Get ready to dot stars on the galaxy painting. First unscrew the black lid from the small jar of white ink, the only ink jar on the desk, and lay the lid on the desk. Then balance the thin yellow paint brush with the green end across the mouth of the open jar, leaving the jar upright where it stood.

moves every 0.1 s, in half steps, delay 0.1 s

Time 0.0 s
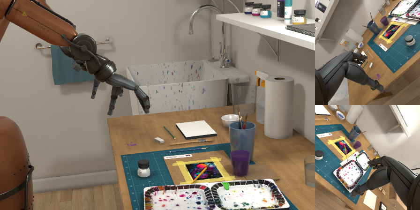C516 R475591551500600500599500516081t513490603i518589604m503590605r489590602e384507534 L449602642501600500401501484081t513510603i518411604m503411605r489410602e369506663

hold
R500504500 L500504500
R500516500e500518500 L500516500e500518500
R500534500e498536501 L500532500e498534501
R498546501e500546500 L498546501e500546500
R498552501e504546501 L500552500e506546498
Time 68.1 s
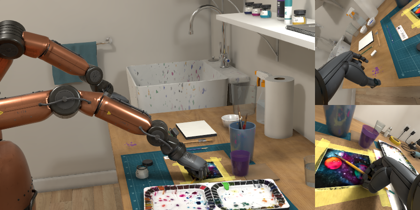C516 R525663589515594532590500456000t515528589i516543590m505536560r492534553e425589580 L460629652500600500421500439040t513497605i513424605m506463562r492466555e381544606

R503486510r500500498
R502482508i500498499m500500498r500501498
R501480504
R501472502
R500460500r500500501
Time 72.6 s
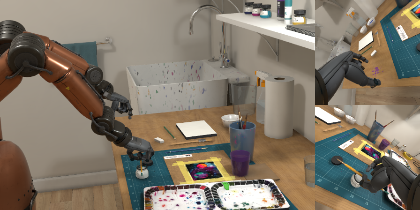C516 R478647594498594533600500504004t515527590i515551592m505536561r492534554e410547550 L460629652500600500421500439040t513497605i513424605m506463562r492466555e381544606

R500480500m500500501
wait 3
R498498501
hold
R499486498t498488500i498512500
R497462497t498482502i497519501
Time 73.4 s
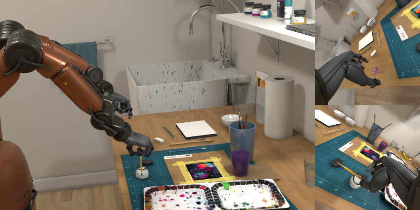C516 R478644594498594533600500504004t515527590i515552592m505536562r492534555e408545551 L460629652500600500421500439040t513497605i513424605m506463562r492466555e381544606

R488442481
R471432453t499490501
R457438430i500503500
R449452415t500498500
R453466423
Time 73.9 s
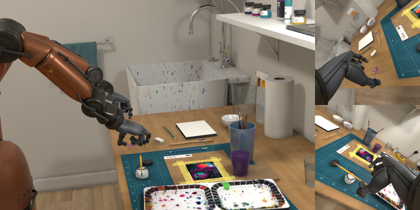C516 R473630585499594534600500504031t513509592i512570593m505536562r492534555e396535543 L460629652500600500421500439040t513497605i513424605m506463562r492466555e381544606

R463476442
R479486465
R491494484
hold
hold
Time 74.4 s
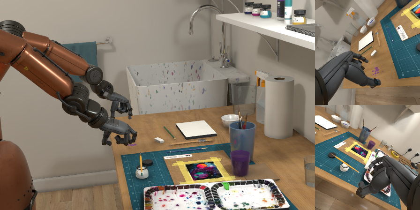C516 R465624572498594534600500504032t513508592i513570593m505536562r492534555e386531532 L460628652500600500421500439040t513497605i513424605m506463562r492466555e381544606

R500500500499500498500
hold
hold
hold
hold
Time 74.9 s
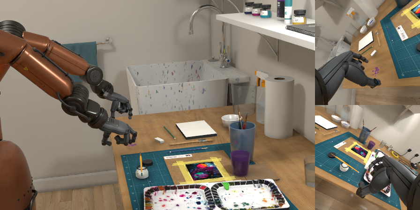C516 R465625572499594534600500504032t513508592i513570593m505536562r492534555e386531532 L460629652500600500421500439040t513497605i513424605m506463562r492466555e381544606

hold
hold
hold
hold
hold
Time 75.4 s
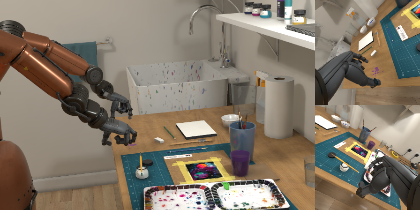C516 R465625572499594534600500504032t513508592i513570593m505536562r492534555e386531532 L460629652500600500421500439040t513497605i513424605m506463562r492466555e381544606

done
